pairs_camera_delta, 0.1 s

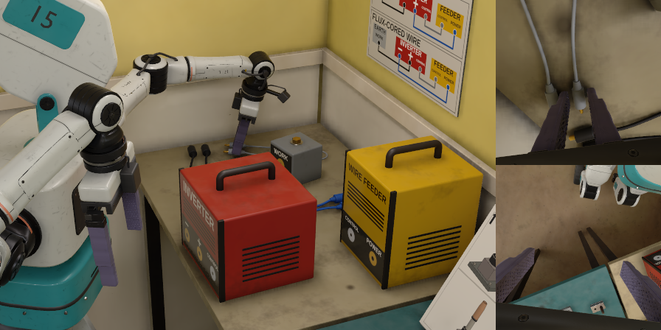R -200 134 1313, 6 83 55, 16 -55 82, 128. L -29 -51 2300, -24 81 53, -7 53 -84, 27. Base. Camera 1066, 0 -88 -47

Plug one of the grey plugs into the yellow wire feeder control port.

R: position x=+0 y=+0 z=+0 | L: position x=+0 y=+3 z=+2 | base forward=+0 left=+0 turn_left=+0.0
